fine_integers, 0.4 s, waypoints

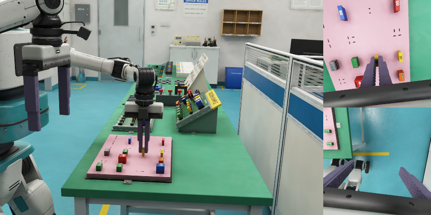R 360 -301 1061, 0 0 -100, 0 -100 0, 128. L 482 112 846, 0 0 -100, 99 15 0, 8. Base. Camera 753 -1013 1280, -18 96 -24, 98 19 3
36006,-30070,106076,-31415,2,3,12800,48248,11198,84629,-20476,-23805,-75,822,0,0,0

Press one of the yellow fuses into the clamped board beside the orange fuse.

35997,-30074,106079,-31412,-3,2,12800,47776,12534,89613,-20479,-23802,-64,21,1,-1,-1
